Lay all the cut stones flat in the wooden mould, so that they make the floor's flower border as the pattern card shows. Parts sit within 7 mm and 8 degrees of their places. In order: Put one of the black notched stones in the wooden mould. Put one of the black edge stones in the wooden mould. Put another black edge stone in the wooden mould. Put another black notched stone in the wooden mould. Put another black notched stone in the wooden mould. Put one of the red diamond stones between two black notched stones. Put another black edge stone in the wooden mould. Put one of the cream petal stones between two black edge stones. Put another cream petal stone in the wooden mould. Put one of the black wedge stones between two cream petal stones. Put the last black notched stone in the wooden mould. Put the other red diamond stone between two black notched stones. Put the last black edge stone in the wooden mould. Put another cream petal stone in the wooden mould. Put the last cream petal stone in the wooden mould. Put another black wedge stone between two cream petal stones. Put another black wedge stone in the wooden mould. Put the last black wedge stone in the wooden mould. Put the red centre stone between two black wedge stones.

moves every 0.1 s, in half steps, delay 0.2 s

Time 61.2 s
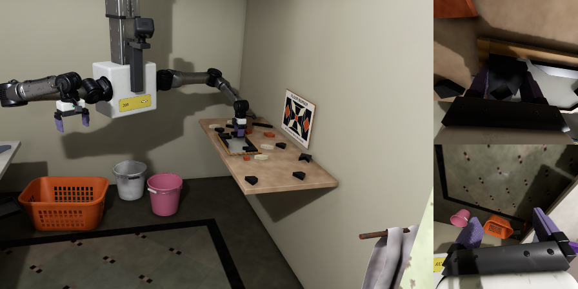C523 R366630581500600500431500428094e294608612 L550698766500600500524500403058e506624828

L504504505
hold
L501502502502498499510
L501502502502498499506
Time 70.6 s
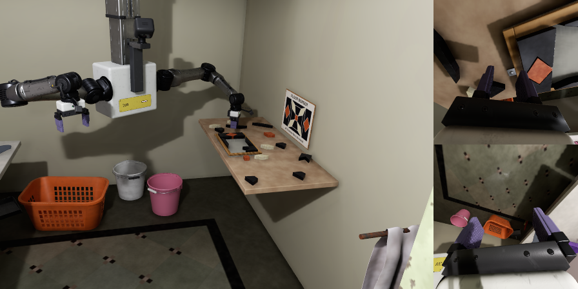C523 R366630581500600500431500428094e294608612 L544692786499600500478499402034e492617842

L523510599500478500500e472490521
L520516587502482499500e478496516
L513518562502488499500e487504510
L508518538500492500500e493502505
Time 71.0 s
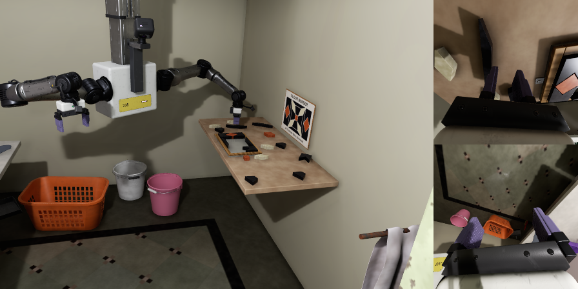C523 R366630581500600500431500428094e294608612 L549694807500600499493499400030e486614847

L505514517
L503506507
L501502502
L500500500502498499500
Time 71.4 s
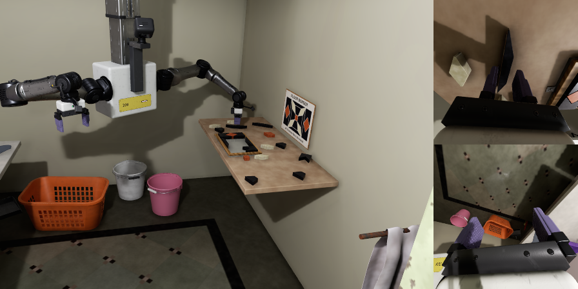C523 R366630581500600500431500428094e294608612 L550696812500600499497499400030e485614848

hold
L500500500500500500500
hold
hold
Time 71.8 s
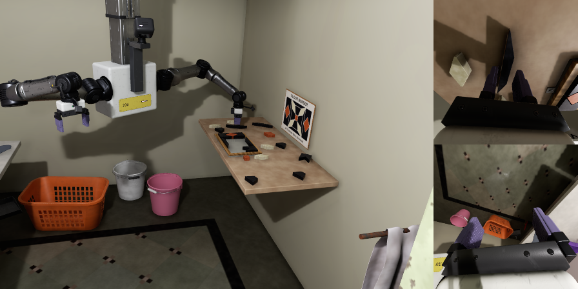C523 R366630581500600500431500428094e294608612 L550696812500600500497500400030e485614848

hold
L500508500
L498516501
L497522499
L500520500
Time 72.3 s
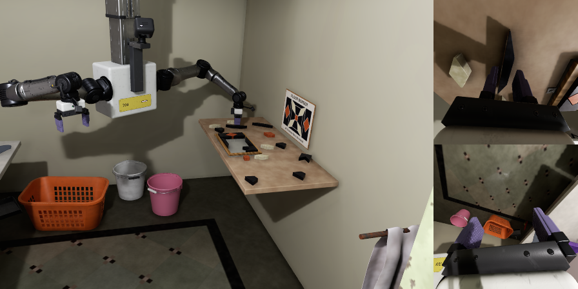C523 R366630581500600500431500428094e294608612 L550698812500600500497500400030e486615847

L500514500
L500508500499502498478
hold
L500500500500500500500
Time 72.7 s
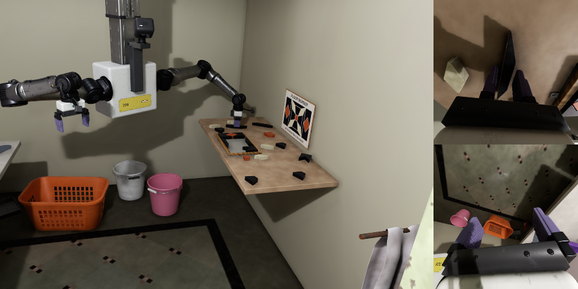C523 R366630581500600500431500428094e294608612 L550701812500600500497500400030e487615847

hold
hold
hold
L500484500
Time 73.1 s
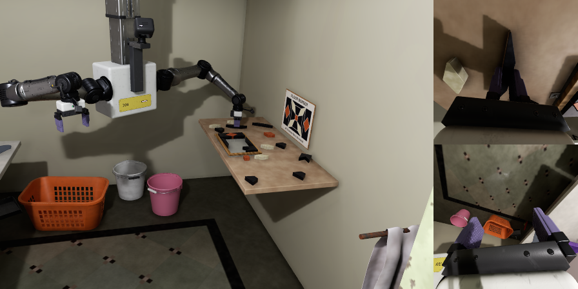C523 R366630581500600500431500428094e294608612 L550701812500600499497500400017e487615847

L499468498
L498454486500498500500
L495450467500496500500
L492456436500492500500
L489468409500488500500
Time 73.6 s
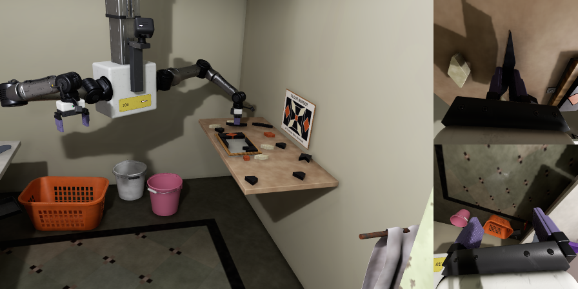C523 R366630581500600500431500428094e294608612 L549694810500600500498500400017e485614848

L487484393500486500500
L485494393500486500500
L483500394500486500500
L485500393500486500500
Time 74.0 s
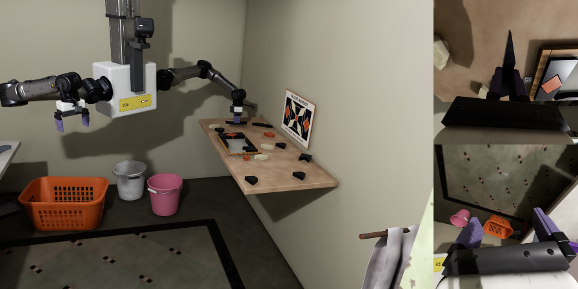C523 R366630581500600500431500428094e294608612 L547689792501600500506500400017e491616843

L485502393500486500500
L485504395498486501500
L487506403498488501500
L488510416500490500500
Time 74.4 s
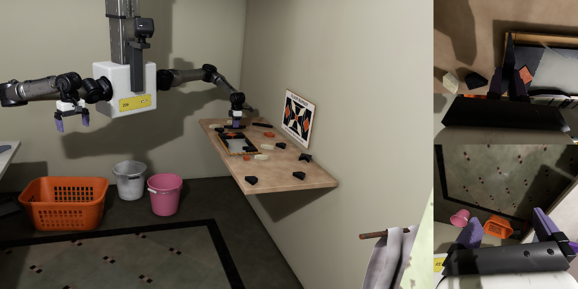C523 R366630581500600500431500428094e294608612 L544689770501600500516500401017e501621834

L491512439500492500500
L494512461
L497508484500498500500
L499504494
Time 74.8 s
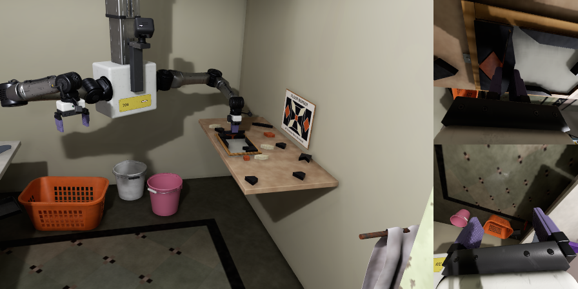C523 R366630581500600500431500428094e294608612 L541691754500600500523500403017e507625826

hold
hold
hold
hold
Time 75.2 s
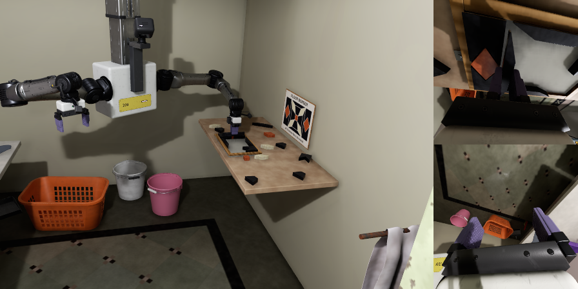C523 R366630581500600500431500428094e294608612 L541692753500600500523500403017e508626825

hold
L500502500500498500500
L500506500500496500500
L501510502500496500500
L501512502
L500512500
L499512498
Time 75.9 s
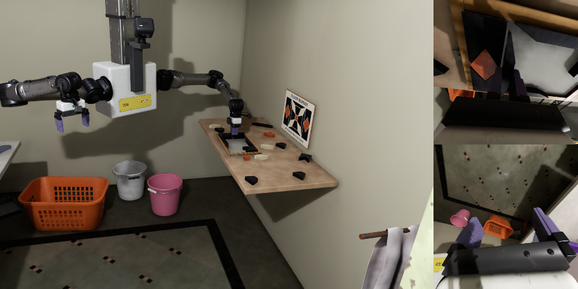C523 R366630581500600500431500428094e294608612 L541693753500600500525500403017e508626825

L499512498
L500512500
L499510503
L500506504
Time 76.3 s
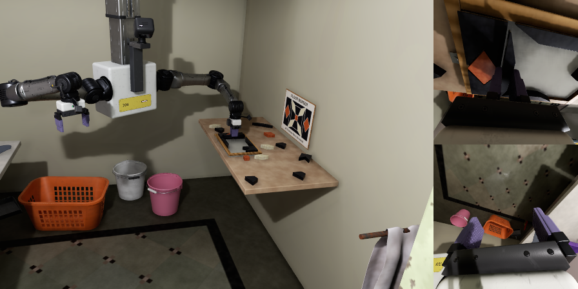C523 R366630581500600500431500428094e294608612 L541696753501600500525500403017e508627824

L500504504
hold
L500502500500500500510
L500502500500500500506
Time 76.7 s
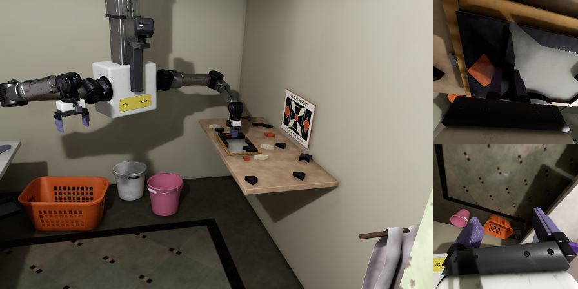C523 R366630581500600500431500428094e294608612 L541698754500600500526500403017e508627824

hold
hold
hold
hold
hold
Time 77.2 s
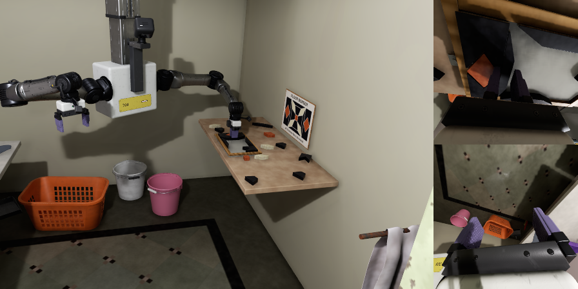C523 R366630581500600500431500428094e294608612 L541698754500600500526500403023e508627824

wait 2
L499484518500504500500
L501470537500508500523
L503466568500516500500
L505478592500524500500
L505488607500528500500
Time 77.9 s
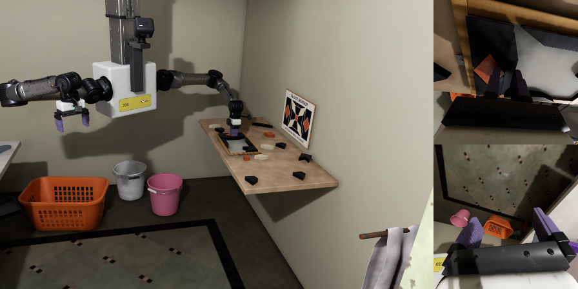C523 R366630581500600500431500428094e294608612 L541694758500600500522500402023e504623830

L505496607500528500500e446470558
L505500607500528500500e449476548
L506500606500526500500e447476544
L505500607502526499500e449474539
